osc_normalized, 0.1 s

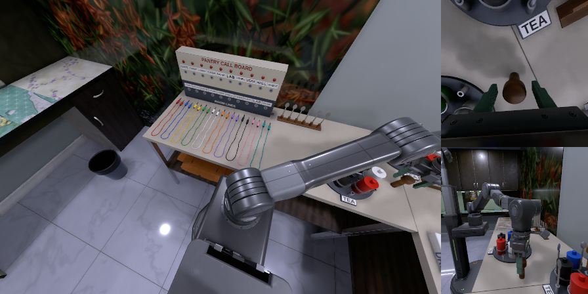R 443 -667 63, 0 0 -100, -38 -93 0, 64. Base. Camera -102 23 699, 53 21 -82, 37 -93 0

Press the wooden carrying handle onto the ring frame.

[0.000, 0.000, 0.000, 0.000, 0.000, 0.000, 0.50, 0.000, 0.000, 0.000]
